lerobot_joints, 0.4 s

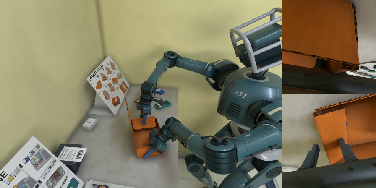R joints 102 31 -107 92 -88 76 -124, 518 -138 69, 14 -2 -99, -7 100 -3, 50. L joints 96 22 -115 105 -132 69 -78, 528 67 24, 62 4 -79, -7 100 -1, 15. Torso joints 325. Base. Camera 600 656 742, -8 -84 -53, -99 11 -2
{"right_j1.pos": 101.6, "right_j2.pos": 31.5, "right_j3.pos": -107.1, "right_j4.pos": 92.3, "right_j5.pos": -87.8, "right_j6.pos": 75.8, "right_j7.pos": -123.9, "right_grip.pos": 46, "left_j1.pos": 96.0, "left_j2.pos": 22.4, "left_j3.pos": -114.5, "left_j4.pos": 105.5, "left_j5.pos": -131.6, "left_j6.pos": 69.4, "left_j7.pos": -78.2, "left_grip.pos": 14, "t1.pos": 325.3, "forward.pos": 0.0, "left.pos": 0.0, "turn_left.pos": 0.0}

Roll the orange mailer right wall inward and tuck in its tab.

{"right_j1.pos": 100.2, "right_j2.pos": 36.4, "right_j3.pos": -113.8, "right_j4.pos": 107.0, "right_j5.pos": -120.6, "right_j6.pos": 60.5, "right_j7.pos": -101.3, "right_grip.pos": 46, "left_j1.pos": 95.1, "left_j2.pos": 22.0, "left_j3.pos": -115.7, "left_j4.pos": 105.5, "left_j5.pos": -134.3, "left_j6.pos": 69.7, "left_j7.pos": -76.4, "left_grip.pos": 14, "t1.pos": 321.9, "forward.pos": 0.0, "left.pos": 0.1, "turn_left.pos": 0.0}
